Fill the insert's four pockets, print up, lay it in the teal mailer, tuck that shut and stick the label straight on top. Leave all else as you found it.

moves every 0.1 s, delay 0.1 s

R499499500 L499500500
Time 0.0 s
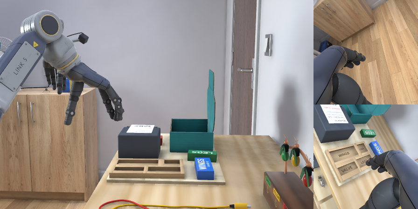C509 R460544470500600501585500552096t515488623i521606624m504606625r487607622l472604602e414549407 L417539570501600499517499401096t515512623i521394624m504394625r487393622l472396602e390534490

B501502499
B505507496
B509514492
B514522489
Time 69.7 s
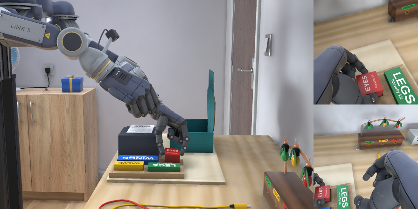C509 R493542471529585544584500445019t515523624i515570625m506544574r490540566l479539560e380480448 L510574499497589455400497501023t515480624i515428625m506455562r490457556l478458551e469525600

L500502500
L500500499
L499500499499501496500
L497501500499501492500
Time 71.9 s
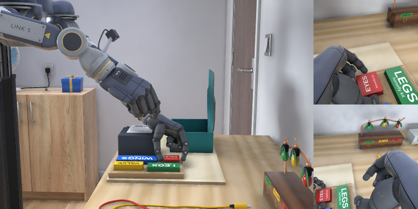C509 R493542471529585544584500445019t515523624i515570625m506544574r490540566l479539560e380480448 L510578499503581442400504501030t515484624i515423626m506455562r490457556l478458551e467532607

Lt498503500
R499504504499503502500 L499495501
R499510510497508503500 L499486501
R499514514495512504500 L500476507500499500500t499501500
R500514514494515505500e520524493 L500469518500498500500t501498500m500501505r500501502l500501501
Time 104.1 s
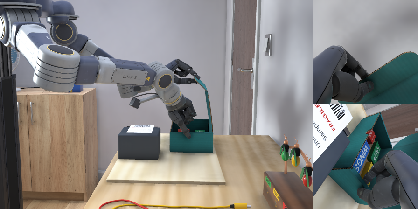C509 R524570534547588497507500600000t516539624i516557625m507545562r490543556l478542551e442514461 L531530562593535491466594503000t516457623i516446626m506455563r490457556l478458551e465533646

L498522501500499494500
L499520501500499497500t502486494i503517493
L499515501t500499500i500499500
L499512501t500501500i500498500e501500499
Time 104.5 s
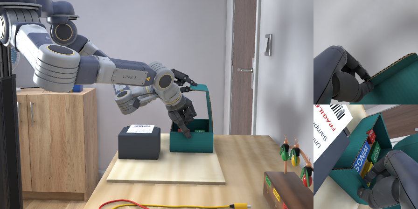C509 R524570534547588497507500600000t516539624i516557625m507545562r490543556l478542551e442514461 L530537562597525492475597502000t516459624i517446626m506455563r490457556l478458551e463536644

L499510501501500503500t500502500i499498500
Rt504528487i506471485 L500509501501500504500t500504500i500500499
L500510502t500508500i500497498m500500502r500501502l500501501
L501510502500499504500t500513500i500493497m500500504r500503503l500502505
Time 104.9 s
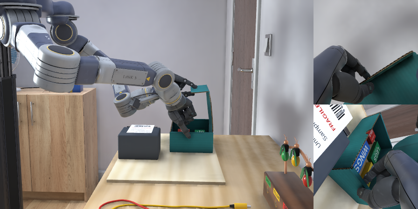C509 R524570534547588497507500600000t516538624i516557625m507545562r490543556l478542551e442514461 L529540562596527491473596503000t515461624i515436627m506455563r490457556l478458551e462537644

L501510501501499505500t500512500i500494497m500501504r500502506l500501504
L501509501501499506500t500508501m500501507r500501504l500501503
L501509502501499507500i500503499m500501507l501501504
L501508502501500507500i500506499r500500502l501501504
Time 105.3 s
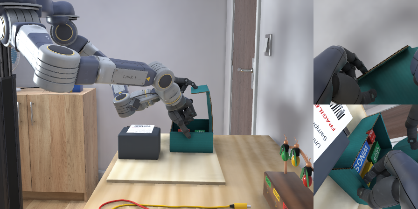C509 R524570534547588497507500600000t516538624i516557625m507545562r490543556l478542551e442514461 L529544562594533491467594503019t515474624i515424624m506457570r490460561l478460555e462538644

L502507502501500505500i500508500r500500502
L500502502500499503500i501510500m500500501r500500502
L496494503i501511500r500500502l500500501
Rt502515495i503485494 L492487503i501510499r500500502
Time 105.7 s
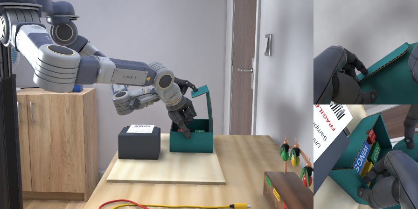C509 R524570534547588497507500600000t516538624i516557625m507545562r490543556l478542551e442514461 L528544562592538491462592503017t515475625i515428625m506457574r490460564l479461559e461538645

Rt499500500i500499500 L489483503i500509499r500500502
Rt500499500i500501500 L484484505e500497505
Rt500498500i499503500 L478488508e498498508
Rt500497500i499503500 L475493509i500503500
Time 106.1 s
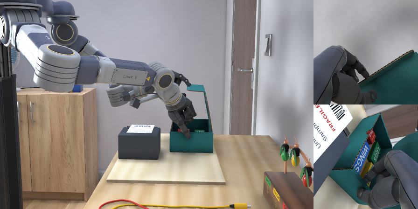C509 R524570534547588497507500600001t515536624i516559626m507545562r490543556l478542551e442514461 L522538564592539492461592503014t515475625i515435625m506457574r490460566l479461559e461537647

Rt500491500i499508500m500500502r500499502l500499501 L478496509i500499501
Rt500491500i499508500m500497504r500497503l501497503 L485498507i500496501
Ri500505500m500499505r500498506l501498505 L493499503i500495500
Rm500499507r500499504
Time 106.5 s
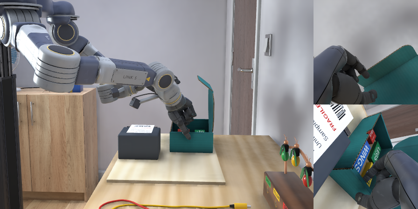C509 R524570534547588497507500600012t515528624i515567625m507543565r490541558l479540553e442514461 L514536567592539492461592503014t515474625i515434625m506457574r490460566l479461559e458538651

Rm500500506l500500502
Rm500500505r500500502l500500502 L499500501
R499495501 L500501507499500502500t500502500i500498501
R499486501m500500502r500500502l500500502e502491498 L502502516497500505500
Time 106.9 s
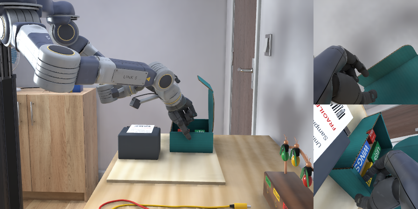C509 R524570534547588497507500600014t515526624i515567626m507543572r490540563l479539557e442514461 L514536567592539492461592503015t515474625i515432625m506457574r490460566l479461559e458539651

R493480500t500497500i500503500r500500502l500500502e499486494 L505502523495500509500i500499500
R483478499500501501500r500500502 L507503528493500512500
R477479496500505503500r500500502l501500502 L508503528492500513500
R477478491501509505500 L509503525491500514500e488493522
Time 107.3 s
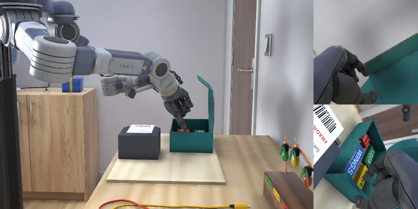C509 R519562534546589496509500600018t515524624i515570626m507543574r490540565l478539559e441509458 L517538577585552488447585495018t515476625i516430625m506457574r490460566l479461559e453537660

R482480488502512507500 L509502523491499514500e490492520
R491485488502514509500 L509502522491499514500e490493518
R497489489502515510500 L510502520490500513500e490494516
R501491490503515509500 L511502519489500513500e490493515
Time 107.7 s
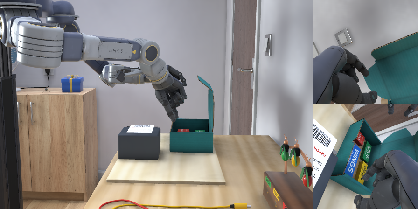C509 R512554528533594490528500596018t515523624i515570626m507543574r490540566l479539560e436501454 L521540587572566480431570484018t515476625i516430625m506457574r490460566l479461559e448534669

R503492491504515508500 L510502518489500513500e492492513
R504493492504515509500 L510501517489500512500e493492512
R504494493504515509500 L511501516489499512500e496491511
R505495493505515508500 L512501516488499512500
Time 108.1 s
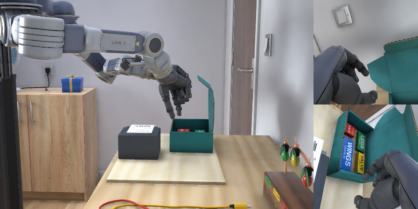C509 R514551524518598490549500587018t515523624i515570626m507543574r490540566l479539560e436497453 L525542594558574467419552473018t515476625i516430625m506457574r490460566l479461559e444531675

R505495493506515507500 L513502515488500512500
R505495494506515507500 L514502514488500511500
R505496494506515507500e504495502 L515501513487500511500
R506497494506515507500e503494501 L516502512487500511500
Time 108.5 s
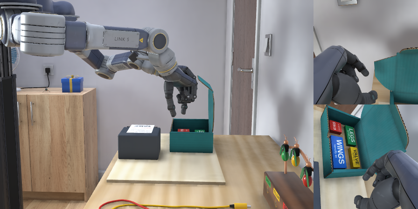C509 R516549522504600497568500573018t515523624i515570626m507543574r490540566l479539560e437495453 L531543600545576453412531465018t515476625i516430625m506457574r490460566l479461559e442527679

R506497495507515506500 L518502511487500510500
R505497495508515505500 L520502509487500510500
R505497495508515505500 L522501506488500509500e511486500
R505497495508515505500 L522501503489499507500e513486498
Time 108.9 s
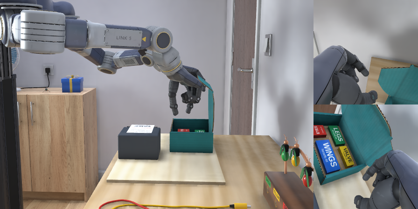C509 R518548520495600508583500555018t515523624i515570626m507543574r490540566l479539560e437494453 L540544604533571438408509461018t515476625i516430625m506457574r490460566l479461559e444521682

R505498495508515504500 L516501501493499504500
R505498495509515504500 L506500501497500502500
R505497495509515503500
R505497496509515502500e496501498
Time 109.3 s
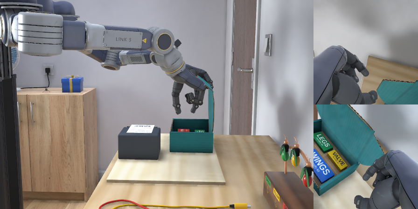C509 R522547518492597525595500531018t515523624i515570626m507543574r490540566l479539560e435495453 L546544604529567432408499460018t515476625i516430625m506457574r490460566l479461559e448517681

R505498496509515502500e496500498
R505498496509515502500
R505498496509515501500
R505498497510515500500
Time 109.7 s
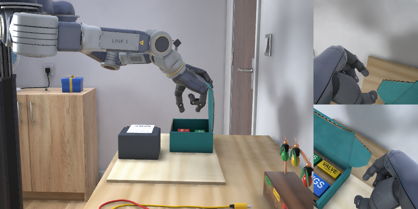C509 R524546517496592538599500511018t515523624i515570626m507543574r490540566l479539560e434495452 L546544604529567432408500460018t515476625i516430625m506457574r490460566l479461559e448517681

R505498498510515500500
R505499497509515500500e497502499
R506498497509515499500e497502499
R506498498510515498500e496505499
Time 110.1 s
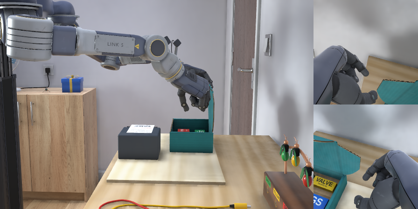C509 R528545516508585552599500485018t515523624i515570626m507543574r490540566l479539560e430498451 L546544604529567432408500460018t515476625i516430625m506457574r490460566l479461559e448517681

R506499499509515497500e498506500
R507499499509516497500
R507498499509516497500
R508498499509515496500
